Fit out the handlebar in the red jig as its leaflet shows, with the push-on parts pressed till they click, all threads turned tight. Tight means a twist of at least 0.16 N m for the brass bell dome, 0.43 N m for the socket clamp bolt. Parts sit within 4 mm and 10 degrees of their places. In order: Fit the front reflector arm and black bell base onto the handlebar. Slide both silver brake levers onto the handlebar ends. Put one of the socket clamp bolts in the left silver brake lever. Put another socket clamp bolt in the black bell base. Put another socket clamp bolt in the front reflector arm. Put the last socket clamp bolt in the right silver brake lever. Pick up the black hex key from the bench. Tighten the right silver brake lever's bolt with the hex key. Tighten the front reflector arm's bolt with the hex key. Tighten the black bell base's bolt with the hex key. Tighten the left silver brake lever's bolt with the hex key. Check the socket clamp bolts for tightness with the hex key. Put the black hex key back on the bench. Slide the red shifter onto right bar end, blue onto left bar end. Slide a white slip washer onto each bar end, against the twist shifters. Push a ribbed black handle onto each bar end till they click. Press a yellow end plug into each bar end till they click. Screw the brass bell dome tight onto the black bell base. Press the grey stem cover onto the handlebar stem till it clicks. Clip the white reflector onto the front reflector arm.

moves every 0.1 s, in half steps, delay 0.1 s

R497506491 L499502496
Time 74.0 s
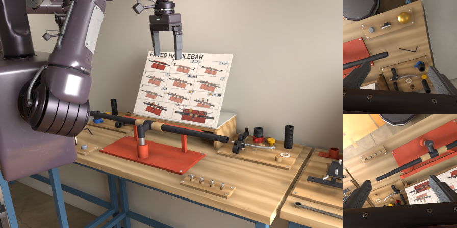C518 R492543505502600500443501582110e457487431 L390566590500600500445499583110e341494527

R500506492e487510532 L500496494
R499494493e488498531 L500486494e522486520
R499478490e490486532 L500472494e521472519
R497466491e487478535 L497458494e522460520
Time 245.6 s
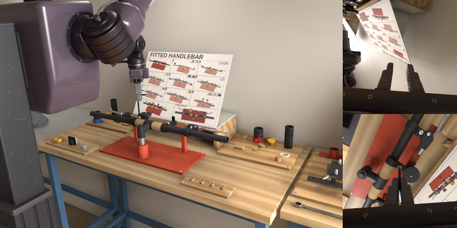C518 R462592554500600500520500598004e493482493 L411577607599508507493500600025e302523545

R496504490501618501500
R494504489499618501500
R494504491499618501500e510544519
R493504493500616500500e505538517
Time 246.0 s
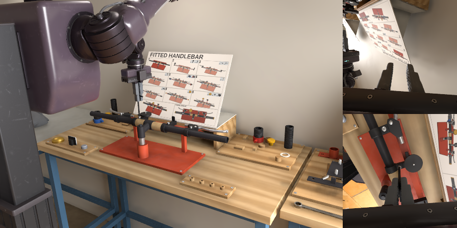C518 R461592553500600500589500546004e498489494 L412577607599508507493500600025e302523545

R492504494500616500500
R492504494500616500500
R493504496500616500500
R493504498500618500500e494530517
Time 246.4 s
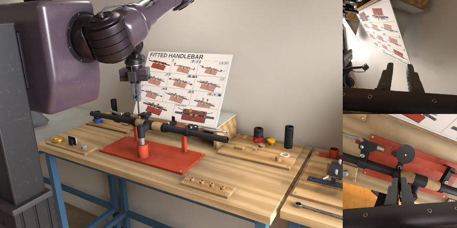C518 R459592553500600500592500461004e501496495 L411577607599508507493500600025e302523545

R494504500501618501500e488520517
R496504501501616501500e484508515
R499504501500616500500e484510515
R499504501500616500500e483510517
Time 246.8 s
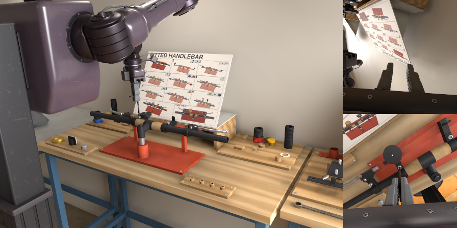C518 R459592554500600500528500404004e501497496 L411577607599508507493500600025e302523545

R500504503500616500500e484510515
R501504501500616500500e486510514
R503504500500616500500e487510513
R504504499500616500500e490514513
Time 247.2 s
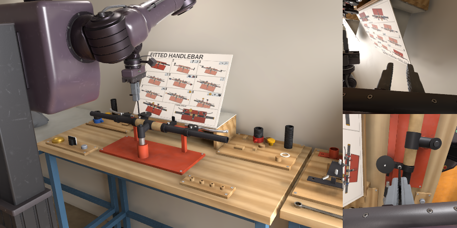C518 R459592556500600500443500418004e500497496 L411577607599508507493500600025e302523545

R504504499500616500500e491512511
R506504497500616500500e493518513
R507504496500616500500e491512511
R507502496500608500500e493514510
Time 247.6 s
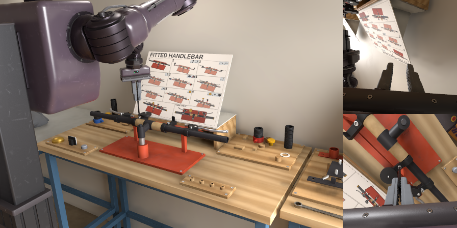C518 R460592556500600500400500492004e501497496 L411577607599508507493500600025e302523545

R504492496500560500500e493512510
R503482497500502500500e487500510
R499480499501444499500e480484508
R493486496501404499500e472478511
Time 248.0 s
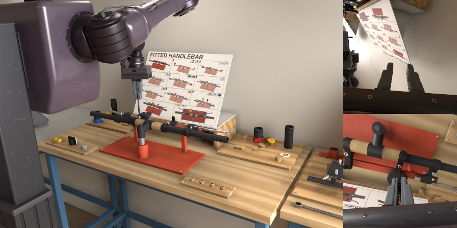C518 R461589557500600500402500519004e500495495 L412577607599508507493500600025e302523545

R490492493500388500500e469476511
R492498491500388500500e474486511
R494502491500386500500
R496502490500386500500
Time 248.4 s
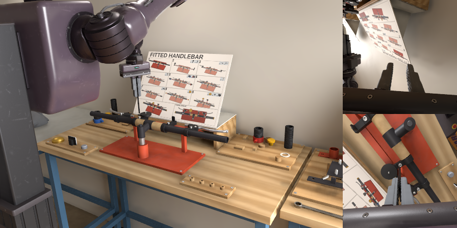C518 R459588556500600500420500440004e497489495 L411577607599508507493500600025e302523545

R496502487500386500500
R497502486500386500500e469480508
R499502487500386500500e466478508
R500502489500386500500e469482508
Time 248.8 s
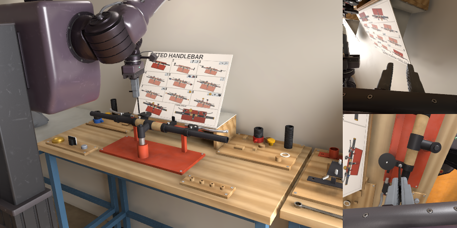C518 R459588555500600500484500401004e494484494 L412577607599508507493500600025e302523545

R502502490500386500500e469486508
R503502489500386500500e469486508
R504502490500388500500e466486508
R506500492501386501500e476496510
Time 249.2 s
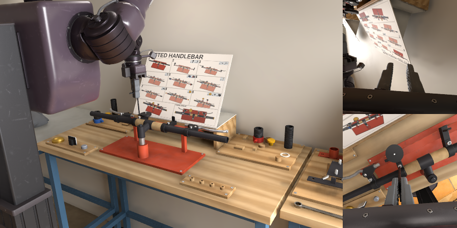C518 R459588554500600500566500425004e488477492 L411577607599508507493500600025e302523545

R506500492500386500500e491510514
R506502494500386500500e496516516
R507504496500386500500e496518518
R506502497500386500500e500520517
